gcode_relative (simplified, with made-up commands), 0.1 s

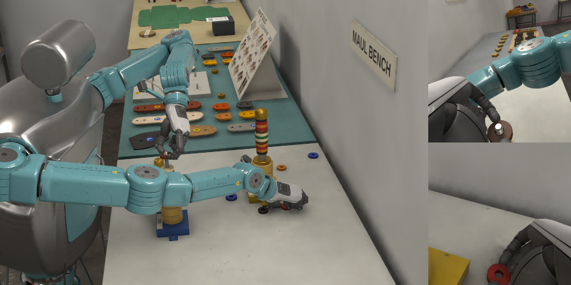R 661 179 -2, -9 49 -87, 98 20 2, 15, tips 17 24 107, 17 65 108, 6 43 74. L 375 35 205, -32 -38 -86, -75 66 -2, 16, tips 17 -25 107, 17 -67 108, 7 -45 64. Base. Camera 844 -1277 902, -23 87 -43, 97 23 -5

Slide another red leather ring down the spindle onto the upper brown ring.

T1 G91 G1 X0.0 Y0.0 Z0.0 A0.0 B0.0 C0.0 S13.2
T1 M100 (thumb) 1.0 2.9 -0.8
T1 M100 (index) 1.1 -1.7 -0.7
T1 M100 (middle) 0.0 0.0 -1.1
T2 G91 G1 X0.0 Y0.1 Z-6.5 A0.0 B0.0 C0.0 S0.6
